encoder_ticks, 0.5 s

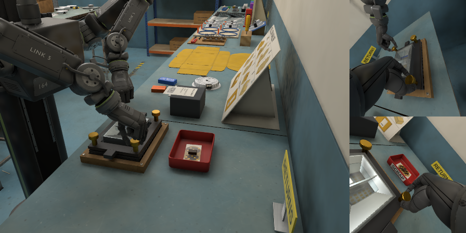R joints 134 31 -146 110 89 -22 47, 540 -121 75, -1 0 -100, 87 50 -1, 10, tips 11 24 104, 13 56 105, 6 37 55, -8 34 50, -18 33 44. L joints 134 27 -131 137 61 -34 81, 381 16 75, -1 0 -100, -71 70 1, 11, tips 14 -23 104, 13 -56 105, 6 -36 54, -8 -34 50, -18 -33 45. Torso joints 560. Base. Camera 929 -600 473, -43 77 -47, 87 49 -1
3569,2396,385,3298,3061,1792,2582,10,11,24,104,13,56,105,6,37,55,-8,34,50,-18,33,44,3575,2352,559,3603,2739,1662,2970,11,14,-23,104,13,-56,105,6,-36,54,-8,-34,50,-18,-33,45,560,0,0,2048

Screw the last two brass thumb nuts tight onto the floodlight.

3494,2374,531,3328,2848,1423,3146,0,15,36,100,15,41,101,6,38,53,-8,36,47,-18,34,43,3463,2451,621,3486,3287,1743,1990,0,12,-36,100,15,-41,101,6,-37,53,-8,-34,48,-18,-34,44,561,0,0,2048
